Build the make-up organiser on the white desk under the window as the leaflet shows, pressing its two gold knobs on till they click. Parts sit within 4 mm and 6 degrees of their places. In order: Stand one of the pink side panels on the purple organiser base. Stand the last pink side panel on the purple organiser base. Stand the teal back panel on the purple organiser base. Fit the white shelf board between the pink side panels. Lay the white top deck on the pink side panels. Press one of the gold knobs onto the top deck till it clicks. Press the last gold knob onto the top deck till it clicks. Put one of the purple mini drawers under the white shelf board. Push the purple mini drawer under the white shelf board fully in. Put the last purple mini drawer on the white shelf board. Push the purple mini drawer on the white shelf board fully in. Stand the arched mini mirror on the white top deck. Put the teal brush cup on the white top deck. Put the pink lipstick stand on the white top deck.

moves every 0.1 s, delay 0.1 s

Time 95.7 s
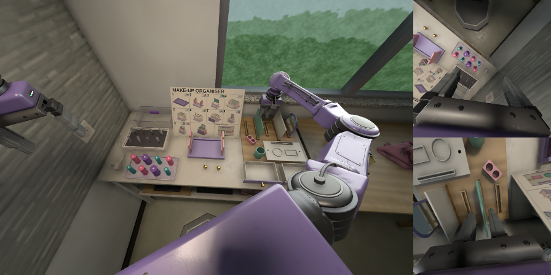C555 R583647391500600500400500507030e606584310 L411570297500600500409500457094e386528218 E474554

R500516500
R501523500
R501526500
R500525500
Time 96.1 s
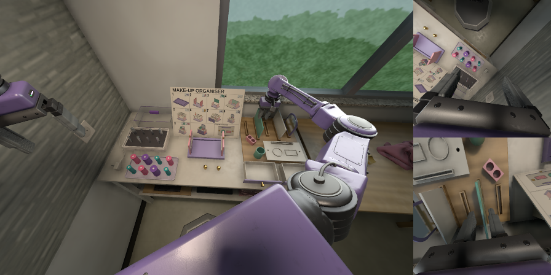C555 R583652391500600500400500506030e606585311 L411570297500600500409500458094e386528218 E474554

R499520500
R500514500
hold
R500502500
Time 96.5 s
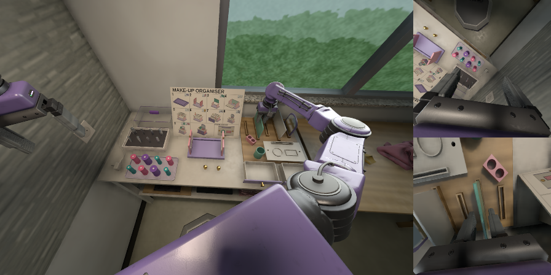C555 R584660391500600500400500506030e604587311 L411570297500600500409500458094e386528218 E474554

hold
R500500500500500499470
hold
hold
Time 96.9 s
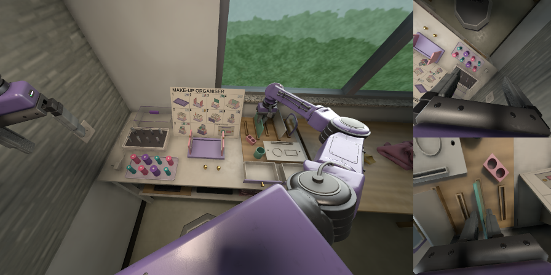C555 R584661391500600500400500506007e604587311 L411570297500600500409500457094e386528218 E474554

hold
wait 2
R500494500
R500487499
R499476497500499500500
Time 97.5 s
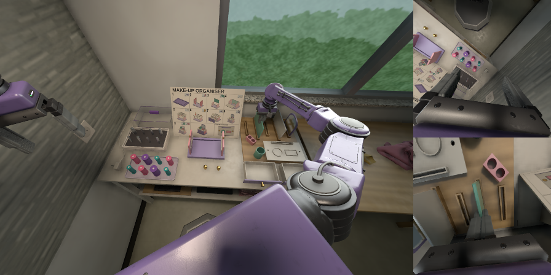C555 R584661391500600500400500507005e604587311 L411570297500600500409500457094e386528218 E474554

R498469492500496500500
R495468479500491500500
R492471465500485500500
R488475450500478500500
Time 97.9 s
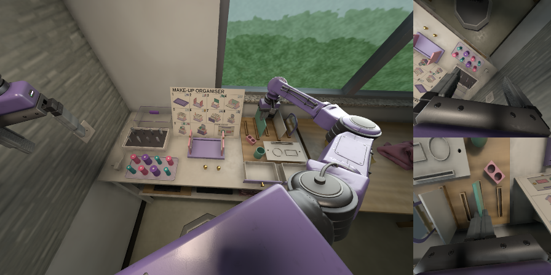C555 R583651388501600500400501502005e608583308 L411570297500600500409500457094e386528218 E474554

R483475442499473500500
R473475443499469500500
R463474451499467500500
R449476468499466500500
